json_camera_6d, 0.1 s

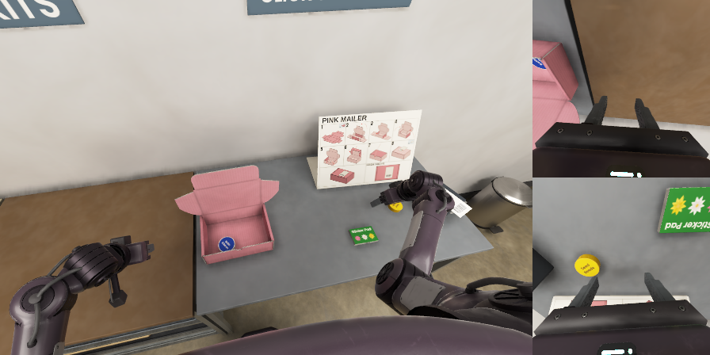R 451 92 847, -7 36 93, -97 18 -15, 83. L -361 207 635, -11 18 98, -97 17 -15, 50. Base. Head -12 50. Camera 772, 1 -64 -77
{"right": {"position": [0.451, 0.092, 0.847], "rotation": [0.220, 0.915, -0.338, -0.973, 0.180, -0.146], "gripper": 0.083}, "left": {"position": [-0.361, 0.207, 0.635], "rotation": [0.195, 0.969, -0.155, -0.974, 0.173, -0.146], "gripper": 0.050}, "base": [0.000, 0.000, 0.000], "head": [-0.201, 0.881]}

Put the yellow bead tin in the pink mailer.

{"right": {"position": [0.458, 0.094, 0.851], "rotation": [0.216, 0.916, -0.338, -0.973, 0.174, -0.153], "gripper": 0.083}, "left": {"position": [-0.353, 0.204, 0.634], "rotation": [0.191, 0.969, -0.155, -0.974, 0.167, -0.152], "gripper": 0.050}, "base": [0.000, -0.040, 0.000], "head": [-0.201, 0.881]}
